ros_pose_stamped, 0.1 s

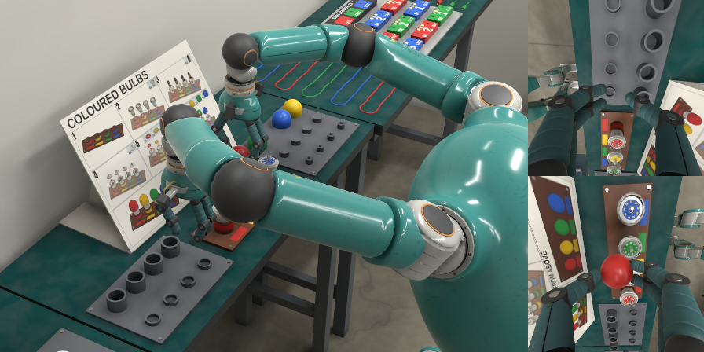R 563 -34 123, 1 0 -100, -100 2 -1, 38, tips 0 -28 145, 12 27 147, -12 28 147. L 531 234 107, -1 0 -100, 100 -2 -1, 26, tips 0 22 146, 12 -21 147, -12 -21 146. Base. Camera -173 1337 1143, 36 -74 -57, -89 -45 2
right_pose: {position: {x: 0.5632, y: -0.0340, z: 0.1229}, orientation: {x: -0.701, y: 0.713, z: -0.002, w: 0.006}}
right_gripper: {position: 0.0384}
right_thumb: {thumb_x: 0.0000, thumb_y: -0.0282, thumb_z: 0.1454}
right_index: {index_x: 0.0115, index_y: 0.0271, index_z: 0.1466}
right_middle: {middle_x: -0.0115, middle_y: 0.0276, middle_z: 0.1466}
left_pose: {position: {x: 0.5315, y: 0.2336, z: 0.1075}, orientation: {x: -0.714, y: -0.701, z: 0.002, w: 0.004}}
left_gripper: {position: 0.0256}
left_thumb: {thumb_x: 0.0000, thumb_y: 0.0220, thumb_z: 0.1460}
left_index: {index_x: 0.0115, index_y: -0.0207, index_z: 0.1467}
left_middle: {middle_x: -0.0115, middle_y: -0.0206, middle_z: 0.1463}
base: {forward: 0.0000, left: 0.0000, turn_left: 0.000}

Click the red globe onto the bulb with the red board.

right_pose: {position: {x: 0.5533, y: 0.0192, z: 0.1222}, orientation: {x: -0.701, y: 0.713, z: -0.002, w: 0.007}}
right_gripper: {position: 0.0234}
right_thumb: {thumb_x: 0.0000, thumb_y: -0.0121, thumb_z: 0.1406}
right_index: {index_x: 0.0115, index_y: 0.0142, index_z: 0.1435}
right_middle: {middle_x: -0.0115, middle_y: 0.0142, middle_z: 0.1431}
left_pose: {position: {x: 0.5315, y: 0.2337, z: 0.1073}, orientation: {x: -0.714, y: -0.701, z: 0.002, w: 0.004}}
left_gripper: {position: 0.0262}
left_thumb: {thumb_x: 0.0000, thumb_y: 0.0221, thumb_z: 0.1460}
left_index: {index_x: 0.0115, index_y: -0.0216, index_z: 0.1466}
left_middle: {middle_x: -0.0115, middle_y: -0.0208, middle_z: 0.1463}
